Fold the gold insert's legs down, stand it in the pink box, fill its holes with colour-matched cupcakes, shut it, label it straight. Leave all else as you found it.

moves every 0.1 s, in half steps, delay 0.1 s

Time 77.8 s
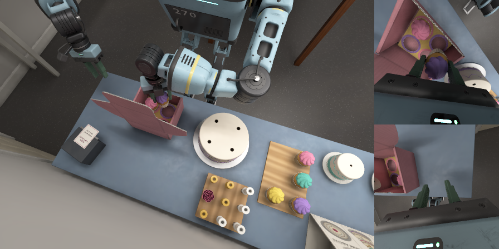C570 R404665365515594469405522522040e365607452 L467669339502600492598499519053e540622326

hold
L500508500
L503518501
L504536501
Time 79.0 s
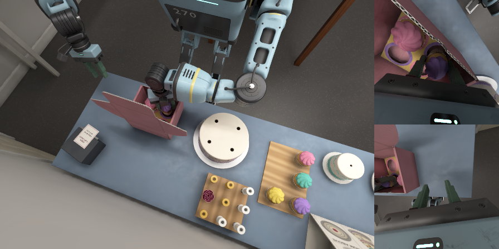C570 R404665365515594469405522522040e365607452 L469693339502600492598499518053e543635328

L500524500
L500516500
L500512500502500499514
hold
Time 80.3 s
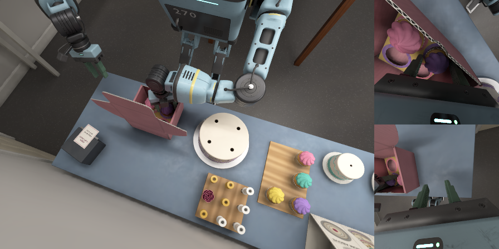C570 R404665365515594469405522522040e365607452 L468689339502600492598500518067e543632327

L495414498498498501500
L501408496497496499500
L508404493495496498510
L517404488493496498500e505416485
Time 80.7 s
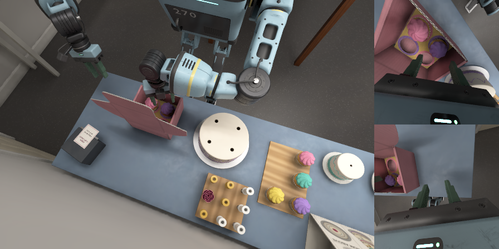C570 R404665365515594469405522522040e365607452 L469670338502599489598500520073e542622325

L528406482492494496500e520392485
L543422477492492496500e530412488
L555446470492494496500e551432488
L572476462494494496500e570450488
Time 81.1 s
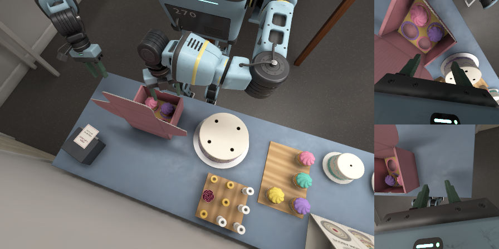C570 R404666365515594469405522522040e365607452 L477654334505598483597499524077e549604322

L583494454493494498500
L591514451493494498500
L595516450492494496500
L597516449494494496500
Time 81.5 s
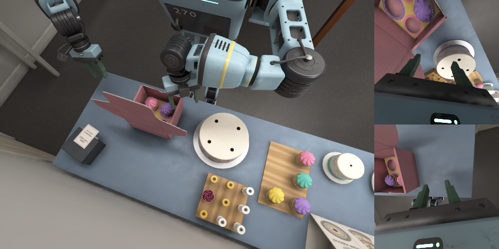C570 R404665365515594469405522522040e365607452 L496654323507597478596499528077e567601320

L595516450495494498500
L597518449493494498500
L595518450492496496500
L593516451492496496500
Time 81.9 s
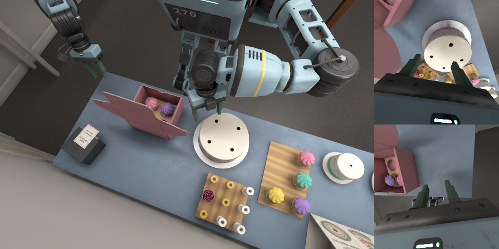C570 R404665365515594469405522522040e365607452 L517658312510596474595499532077e588603323

L592516449493494498500
L592518449493494498500e583504532
L593518446492494496500e573502534
L588518442e565510534
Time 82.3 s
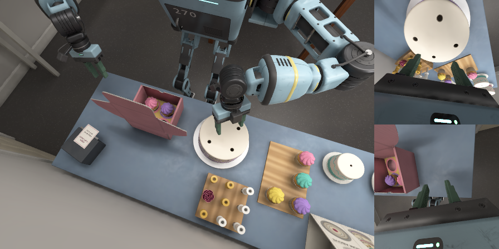C570 R404665365515594469405522522040e365607452 L537662301513594469593499536077e606605330

L582518437495496498500e554518532
L580522432
L576524427496496499500
L572522426
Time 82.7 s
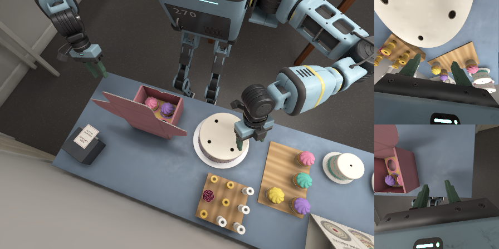C570 R404665365515594469405522522040e365607452 L554666286515593467592499538077e616608336

L574524426497498499500
L573524424495498498500
L573524424
L572524426497498499500
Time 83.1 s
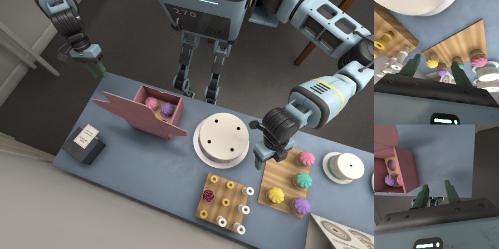C570 R404665365515594469405522522040e365607452 L570672270516592465592499540077e619610339

L573524424496496499500
L573524424e491504493
L569524425496498499500
L564520429
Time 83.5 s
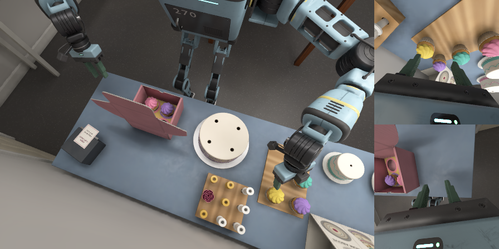C570 R404665365515594469405522522040e365607452 L586677254517591463591500542077e618612337

L555518440497498499500
L540512456
L524508472497500499500
L509504488
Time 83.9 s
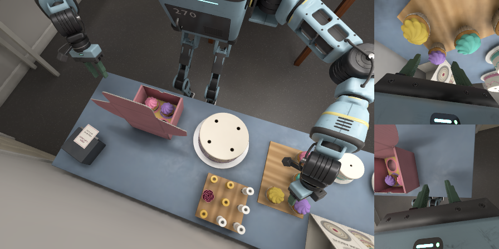C570 R404665365515594469405522522040e365607452 L595680244518591462591500542077e614614335

L503500497
L500500500
hold
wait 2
L501508497
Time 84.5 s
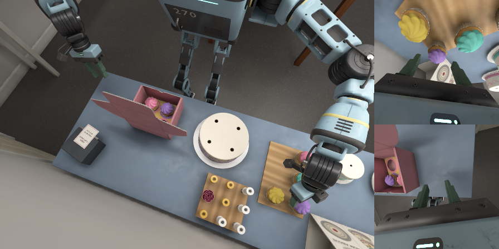C570 R404665365515594469405522522040e365607452 L596680244518591462591500542077e614614335

L504518492500500500497
L506532487
L509544484500500500497
L510550481
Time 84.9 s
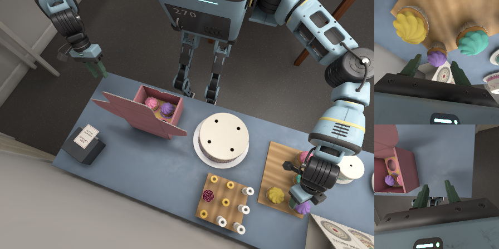C570 R404665365515594469405522522040e365607452 L597686241518591462591500542071e611617333

L510548481500500500497
L509536484
L507524489500500500497
L502514495
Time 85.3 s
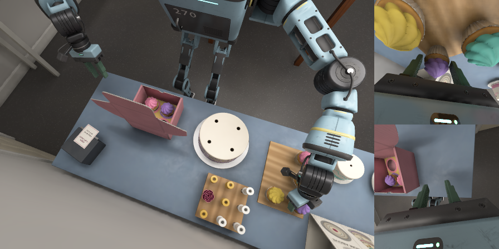C570 R404665365515594469405522522040e365607452 L599694238518591462591500543065e606621331

L501508497
hold
hold
L500500500500500500497
hold
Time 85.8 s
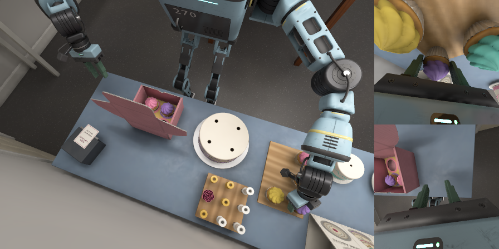C570 R404665365515594469405522522040e365607452 L599696238518591462591500543063e605622330

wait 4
L500500500500500500497
L500500500500500500496
L500500500500500500509
L500500500500500500497
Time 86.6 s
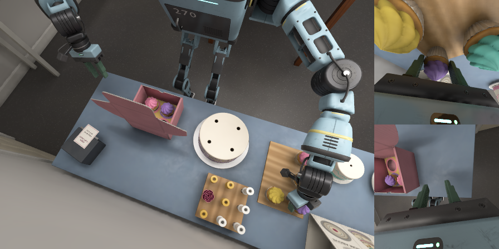C570 R404665365515594469405522522040e365607452 L599696238518591462590500543059e605622330

hold
hold
L500500500500500500496
L500500500500500500509
L500500500500500500497
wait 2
L500500500500500500496
L500500500500500500509
L500500500500500500497
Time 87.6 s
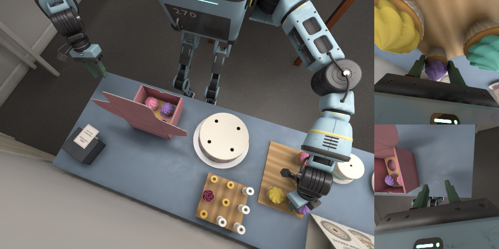C570 R404665365515594469405522522040e365607452 L599696238518591462590500543055e605622330

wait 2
L499492503500500500496
L498482505500500500509
L495468510500500500497
L490456519500502500496
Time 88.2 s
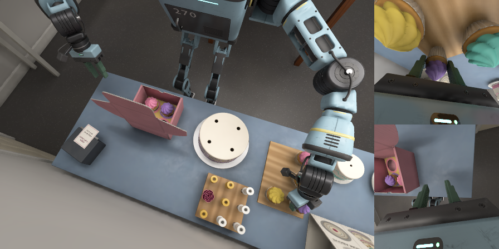C570 R404665365515594469405522522040e365607452 L599692239518591462591500543052e607620331

L479446531500506500509
L468442543500512500497
L456440556500518500509
L447442565501524502500
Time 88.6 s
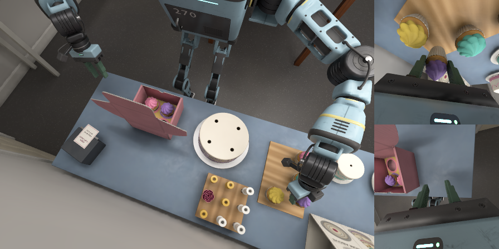C570 R404665365515594469405522522040e365607452 L592680247515590460594500535051e617614337

L442444569501526502500
L438444572502528499500e536472530
L437444573502528499500
L436448571503528501500
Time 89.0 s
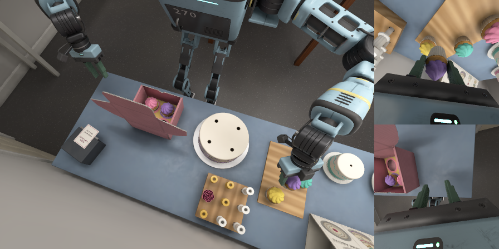C570 R404665365515594469405522522040e365607452 L579668262507590458599499515052e625609344

L428458568501526502500
L423470563500526500500
L410480559500526500500
L405490555503526501500
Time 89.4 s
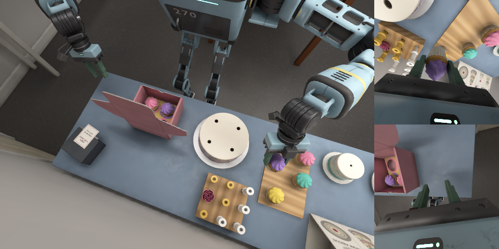C570 R404665365515594469405522522040e365607452 L563661276499590457600500496052e626607345

L400498552503526501500e471492472
L401500551500524500500
L401498551500524500500
L401500551500524500500
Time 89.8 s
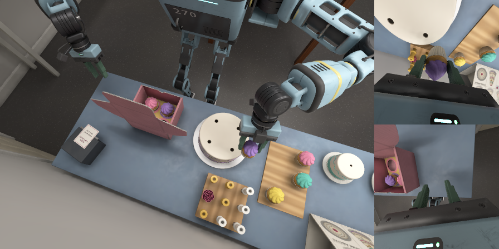C570 R404665365515594469405522522040e365607452 L544660286492590458598500480052e621606340

L401498551500524500500
L404498553500524500500e440494462
L403498551501524502500e439492464
L401498551501526502500e431496465
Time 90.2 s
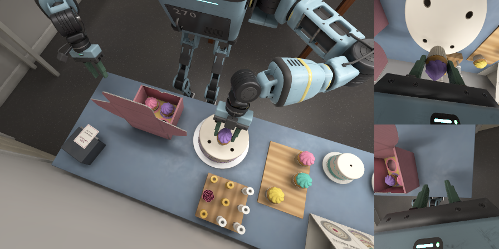C570 R404665365515594469405522522040e365607452 L521660299484591461592500461052e606606330

L403500549500524500500e422498466
L403504549500522500500e417500468
L400506548500520500500
L399510546500518500500
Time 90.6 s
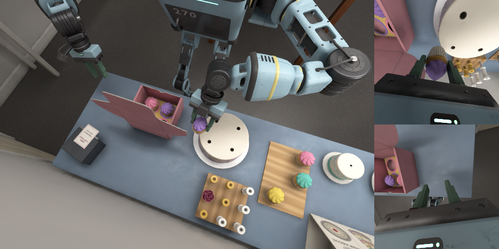C570 R404665365515594469405522522040e365607452 L499661309478591464584500446052e588606323

L398512542500518500500
L400514541501518502500
L400512541501516502500
L400512541500516500500
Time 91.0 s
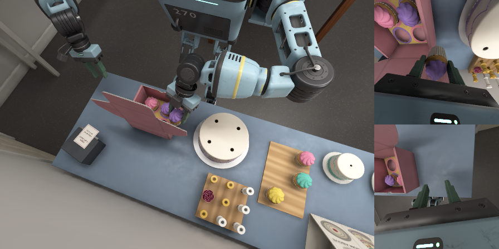C570 R404665365515594469405522522040e365607452 L478664318473591468577500436052e568608320

L398512542500516500500
L402514541498516501500e409504513
L408512539499516503500
L420510532501514502500
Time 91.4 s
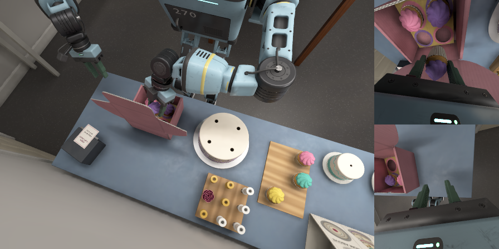C570 R404665365515594469405522522040e365607452 L456666327469591471569500427052e547610322

L443510524500510500500
L465504514498506501500
L483500506
hold
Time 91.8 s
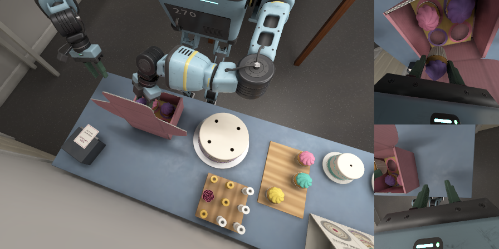C570 R404665365515594469405522522040e365607452 L447668331468591472565499424052e539611325

hold
L502500499
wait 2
L497508499
L497518497
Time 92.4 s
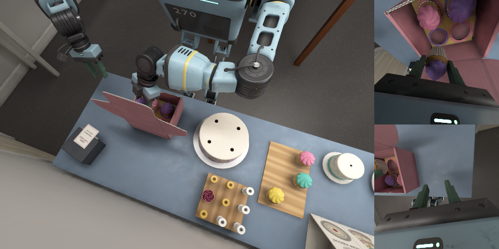C570 R404665365515594469405522522040e365607452 L447668331468590472565500424052e539611325

L492534496
L489548493
L486562490
L485568488500502500500
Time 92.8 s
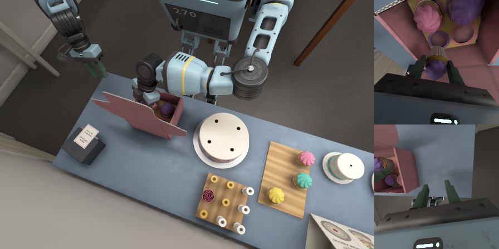C570 R404665365515594469405522522040e365607452 L446676329468591472565499424052e537615326

L487564492
L490556495
L495546498
L497538499
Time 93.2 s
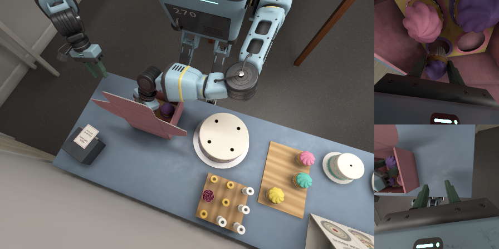C570 R404665365515594469405522522040e365607452 L443691328468591472564499423052e534624328

L499530498
L500528500
L500518500
L500510500500500500514
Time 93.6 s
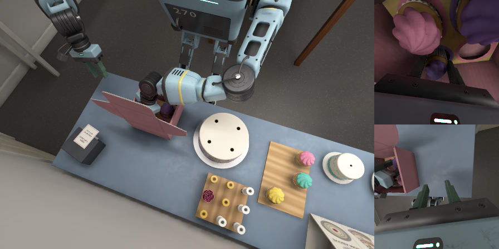C570 R404665365515594469405522522040e365607452 L443696327468591472564499424052e534627329

L500504500
hold
hold
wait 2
L500490500
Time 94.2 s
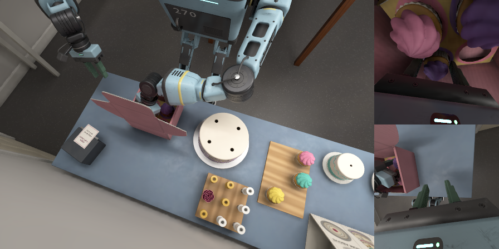C570 R404665365515594469405522522040e365607452 L443697327468591472564499424066e534627329

L500476500
L503454501
L508436504
L518426504500498500500
